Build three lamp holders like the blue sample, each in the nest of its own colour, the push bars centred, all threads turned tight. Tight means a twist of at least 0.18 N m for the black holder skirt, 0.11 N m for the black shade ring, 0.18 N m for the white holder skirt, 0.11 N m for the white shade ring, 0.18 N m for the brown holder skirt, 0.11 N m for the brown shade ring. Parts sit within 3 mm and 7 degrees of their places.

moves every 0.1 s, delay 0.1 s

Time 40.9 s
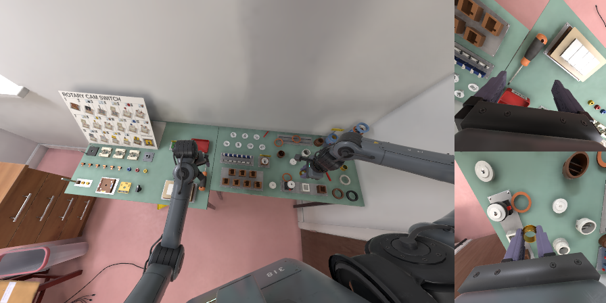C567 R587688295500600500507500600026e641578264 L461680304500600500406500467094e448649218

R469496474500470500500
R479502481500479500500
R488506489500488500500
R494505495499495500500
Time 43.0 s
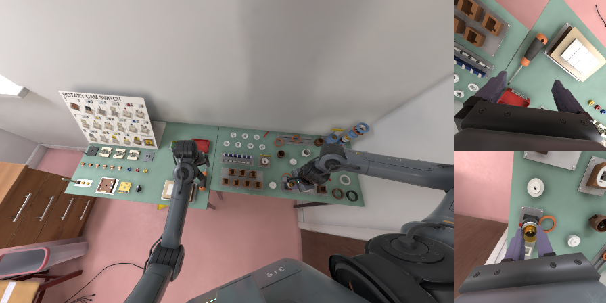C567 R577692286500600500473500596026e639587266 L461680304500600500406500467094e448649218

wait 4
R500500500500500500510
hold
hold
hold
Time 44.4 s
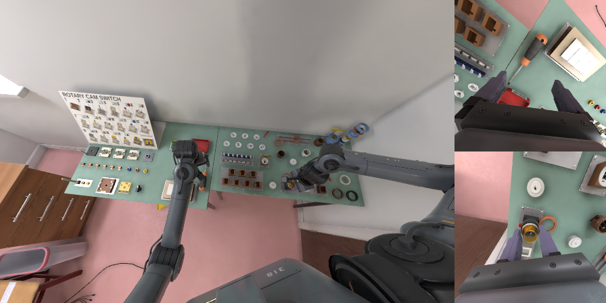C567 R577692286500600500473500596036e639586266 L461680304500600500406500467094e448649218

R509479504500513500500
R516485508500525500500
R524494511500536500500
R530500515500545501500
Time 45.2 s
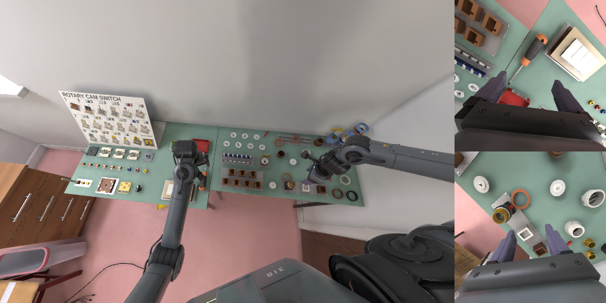C567 R599683296500600500570500572060e645566261 L463677305500600500405500468094e450646219

R534503516500552500500
R534503516500552500500
R533504516500552500500
R533503516500552500500
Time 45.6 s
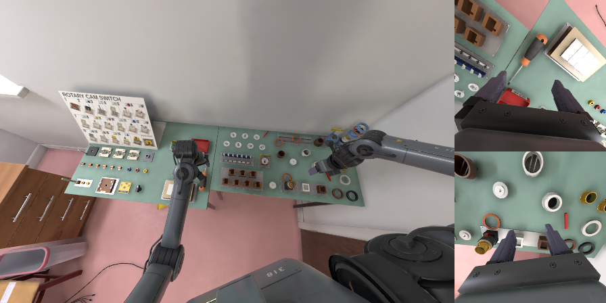C567 R614684303499600500600501500060e646563260 L463677305500600500405500468094e450646219

R534503517500552500500
R534503516500552500500
R533503516500553500500
R533503516500553500500
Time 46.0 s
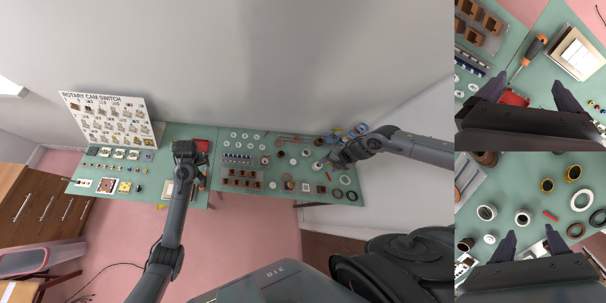C567 R629686310499600500569501428060e646564260 L463677305500600500405500468094e450646219

R533503517500552500500
R533503517500552500500
R533503517500552500500
R534503516499552500500
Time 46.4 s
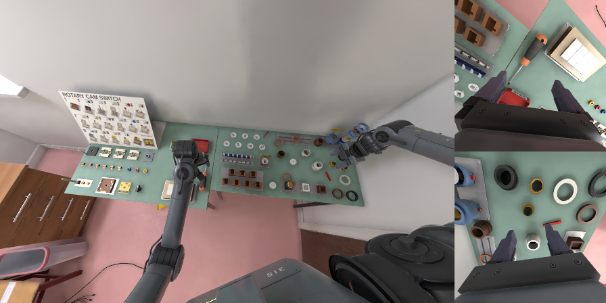C567 R641690317499600501497501400060e643572261 L461680304500600500406500467094e448649218

R534503516499552500500
R533503516500552499500
R529504515500547499500
R525505512500540500500e491519513
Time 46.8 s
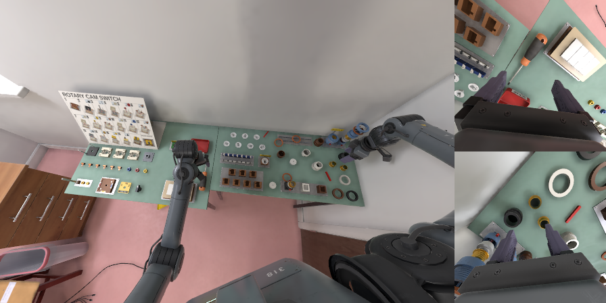C567 R659688324500600500426500432060e643578266 L463677305500600500405500468094e450646219

R517511508500527500500
R511516505500516499500
R504513501500507499500
R501504501
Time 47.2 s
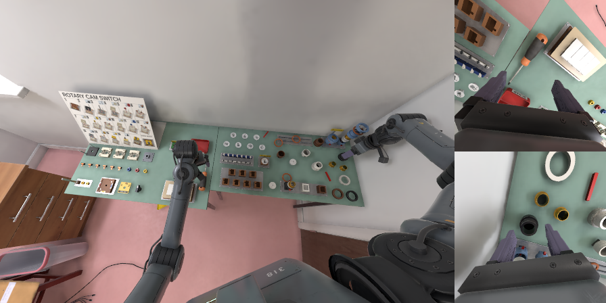C567 R665693327500600500407500463060e639585270 L463677305500600500405500468094e450647219

R501500501500500500500
hold
R500500500
hold
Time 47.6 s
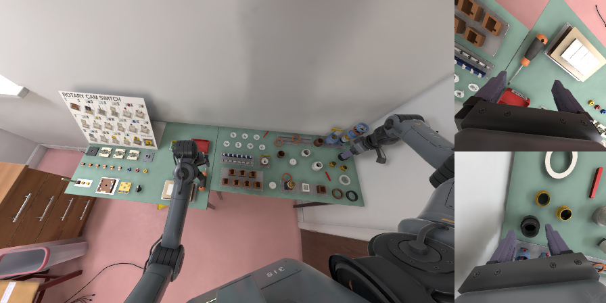C567 R665694328500600500407500464060e638586270 L463677305500600500405500468094e450646219

hold
hold
R500505500
R501511500
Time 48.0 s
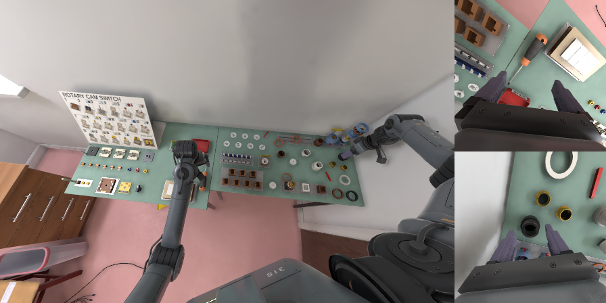C567 R666695328500600500407500464060e638586271 L463677305500600500405500468094e450646219

R500516500
R500518500
R500518500
R500515500
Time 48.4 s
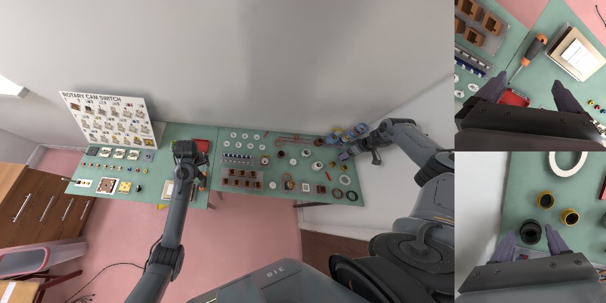C567 R663705327499600500407499463060e632595273 L461680304500600500406500467094e448649218

R500509500
hold
hold
R500500500500500499476
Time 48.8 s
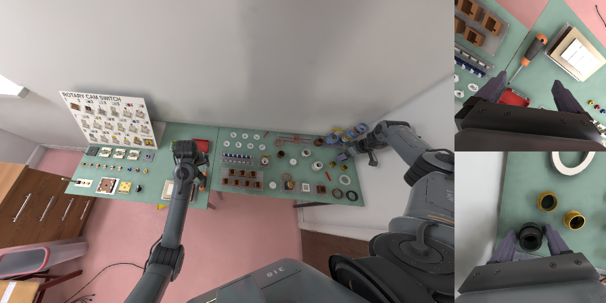C567 R663707327500600500407500463060e631597274 L461680304500600500406500467094e448649218

R500500500
R500500500500500500500
hold
hold
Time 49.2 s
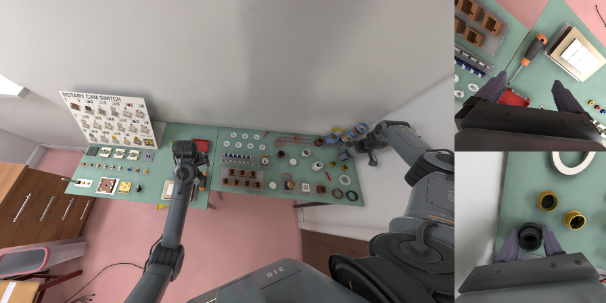C567 R663707327500600500407500463046e631597274 L461680304500600500406500467094e448649218

hold
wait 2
R498489499
R495479497
R488479493
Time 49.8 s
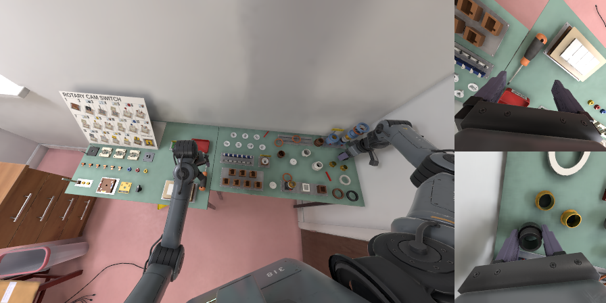C567 R662703327501600500407501463046e635592271 L461680304500600500406500467094e448649218

R476485488
R463488483
R455489478
R451489476
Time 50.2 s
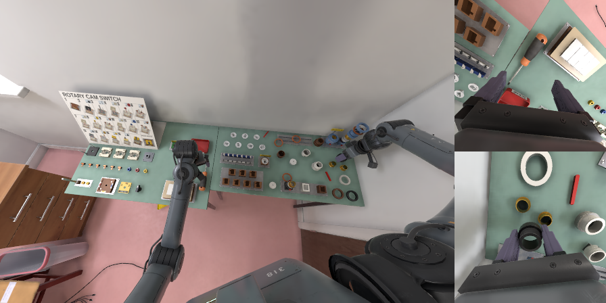C567 R650697321501600500407501463046e640582265 L461680303500600500406500467094e448649218

R451490476500499501500
R451490476500496501500
R452490477500490501500
R455491479500475501500
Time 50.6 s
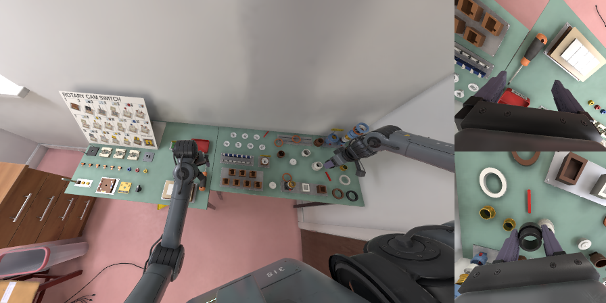C567 R626692309500600501410501457046e643569260 L461680304500600500406500467094e448649218

R461492481501460501500
R471494486501451501500
R479496490500448502500
R483496492500448502500
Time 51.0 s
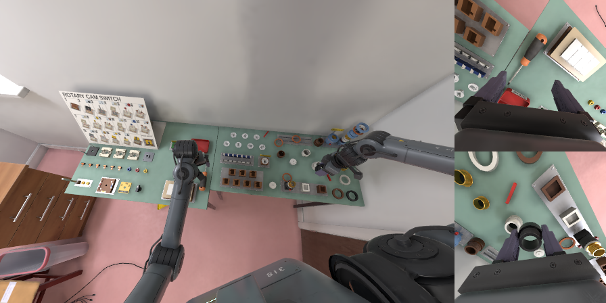C567 R612689303498600501459500409046e643566260 L461680304500600500406500467094e448649218

R484496492500448502500
R484497492500447502500
R483497492500447502500
R483496491499447502500
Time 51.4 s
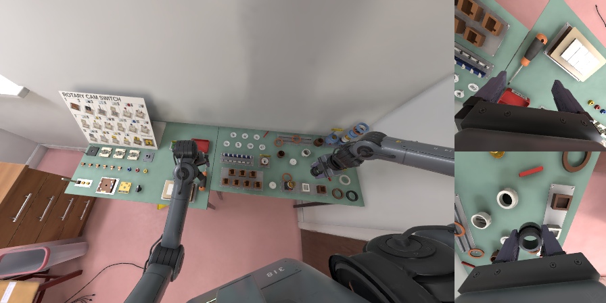C567 R605688299495600498537500407046e643566260 L461680304500600500406500467094e448649218

R484496491499448501500
R484497491499448501500
R484497491498447501500
R485497491498447501500
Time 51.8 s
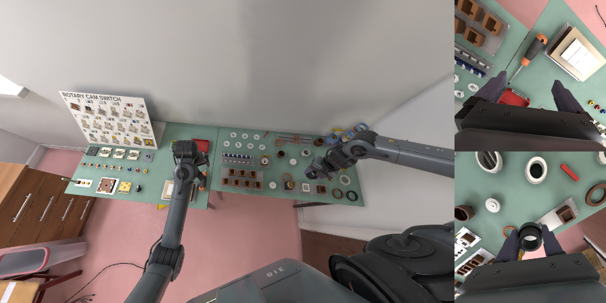C567 R598686295497600492592500462046e643571261 L461680303500600500406500467094e448649218

R485496492498447500500
R485496492498447499500
R485496493498447499500
R486497492498448499500
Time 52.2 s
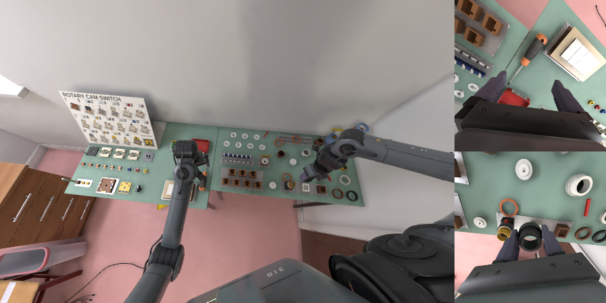C567 R591685292505599490591500541046e641579264 L461680304500600500406500467094e448649218

R486497493498448499500e493515510
R485497493499447499500e491515510
R485496494499447498500
R485497492499448498500
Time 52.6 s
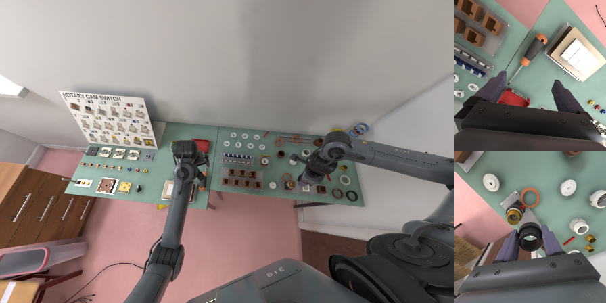C567 R587680289513599496534500594046e640584268 L463677305500600500405500468094e450646219

R485497494500449498500e492511508
R486497495500453498500e493505509
R488499496500459498500e495504507
R491508497500471499500e497506503
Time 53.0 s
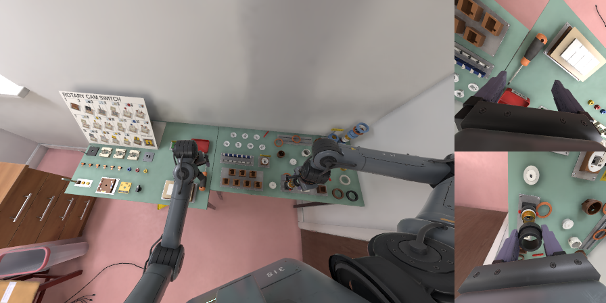C567 R579682286516599507463500593046e635590271 L461680304500600500406500467094e448649218

R494516498500482500500
R498512499500492500500
R500504500500498500500
hold
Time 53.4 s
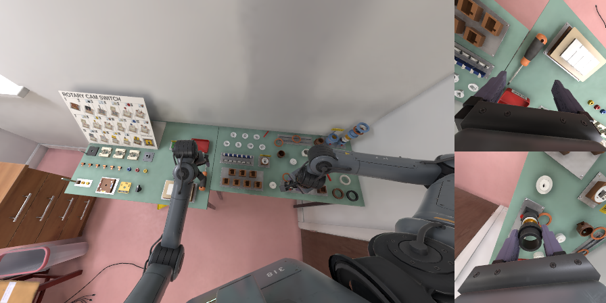C567 R577686286515598509448500586046e635592271 L461679303500600500406500467094e448649218

hold
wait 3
R500508500
R500515500
R499513500
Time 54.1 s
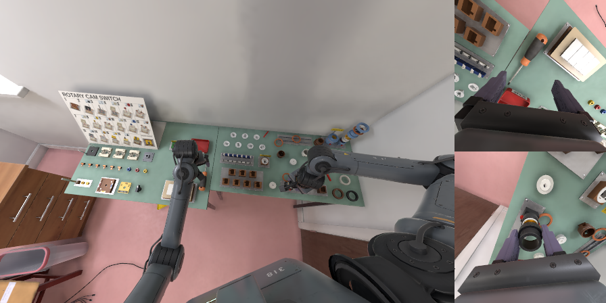C567 R580687287515598509449500586046e637590271 L463677305500600500405500468094e450646219

R500506500
R501502501
R502501502
R502501501499500502500
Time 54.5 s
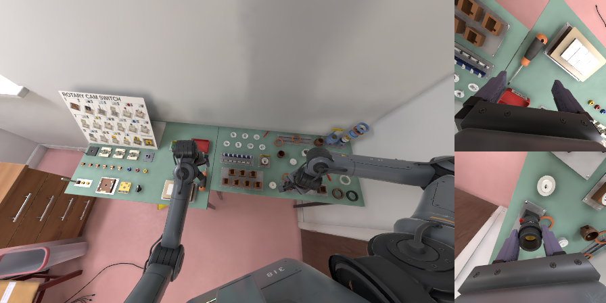C567 R577691286515599509448500586046e634594270 L461679304500600500406500467094e448649218

R501502500497500504500
R501503499496500506500
R500504499495500507500
R500505498495500507500
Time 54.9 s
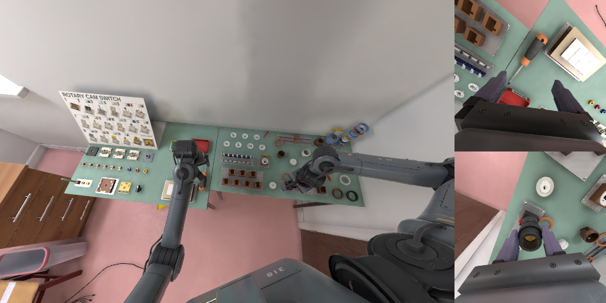C567 R580689287506600504449499586046e640585268 L463677305500600500405500468094e450646219

R499505497496500506500
R500505497497500503500
R500505498
hold
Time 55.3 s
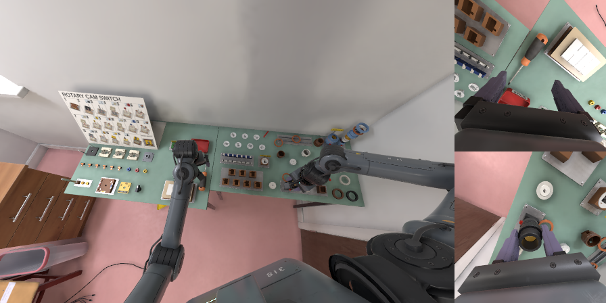C567 R580689287500600501448499586046e641582267 L463677305500600500405500468094e450646219

hold
hold
R500498498500500499500
R500492498501500497500
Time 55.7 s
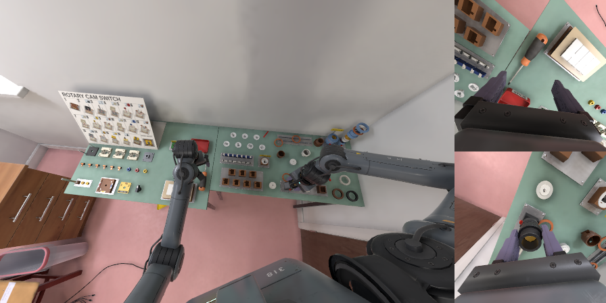C567 R580689287500600501449499586046e641582267 L463677305500600500405500468094e450646219

R499487499504500491500
R499486500507500487500
R498491501506500490500
R500496501503500496500
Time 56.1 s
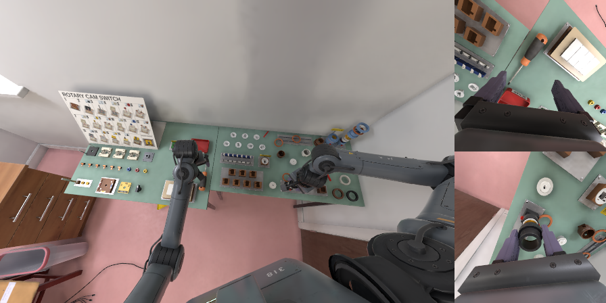C567 R579683287514599508449500586046e637589271 L463677305500600500405500468094e450646219

hold
hold
hold
hold
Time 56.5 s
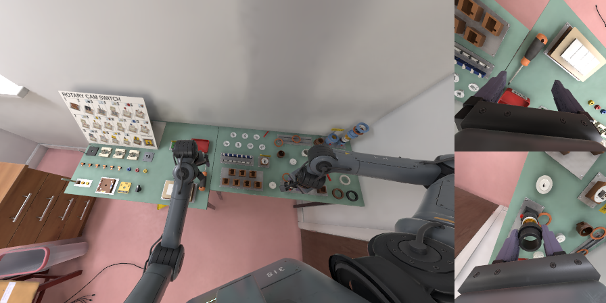C567 R580683287515598509449500586046e637589271 L463677305500600500405500468094e450646219

hold
R500505500
R500509500
R500510500
